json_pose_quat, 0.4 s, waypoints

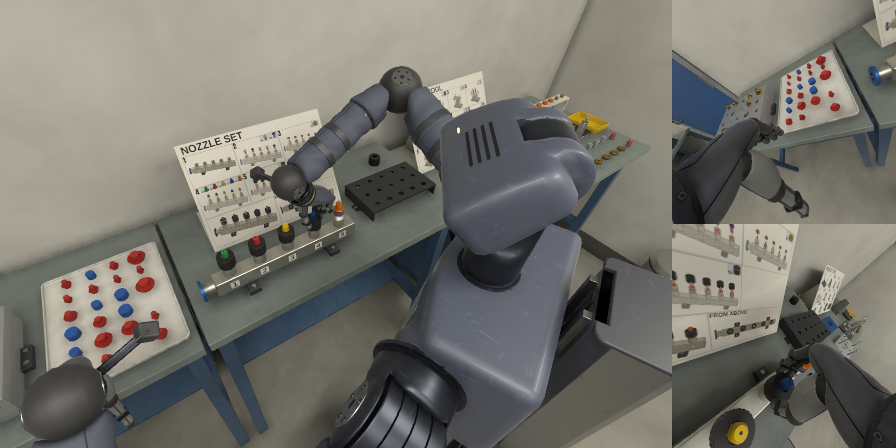R 477 -166 123, 1 0 -100, 8 -100 0, 33, tips 11 22 124, 25 69 125, 6 70 126, -10 43 56, -22 42 51. L 471 389 168, 0 0 -100, -100 0 0, 96, tips 15 12 123, 21 -106 124, 4 -106 125, -13 -107 122, -28 -104 102. Base. Camera 56 360 761, 39 -60 -70, -83 -56 1
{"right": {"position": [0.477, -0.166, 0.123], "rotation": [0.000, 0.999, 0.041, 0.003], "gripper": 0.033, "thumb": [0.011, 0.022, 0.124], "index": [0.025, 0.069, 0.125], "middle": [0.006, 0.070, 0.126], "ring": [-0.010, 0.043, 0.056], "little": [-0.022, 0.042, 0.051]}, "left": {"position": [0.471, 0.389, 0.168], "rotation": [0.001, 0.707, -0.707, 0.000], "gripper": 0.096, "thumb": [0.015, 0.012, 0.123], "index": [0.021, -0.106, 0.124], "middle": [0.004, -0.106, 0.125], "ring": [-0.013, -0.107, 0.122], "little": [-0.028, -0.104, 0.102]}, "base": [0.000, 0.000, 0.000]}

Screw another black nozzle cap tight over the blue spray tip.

{"right": {"rotation": [0.001, 1.000, 0.028, 0.003], "gripper": 0.034, "thumb": [0.011, 0.021, 0.124], "index": [0.025, 0.071, 0.125], "middle": [0.006, 0.073, 0.126]}, "left": {"position": [0.470, 0.389, 0.168]}}
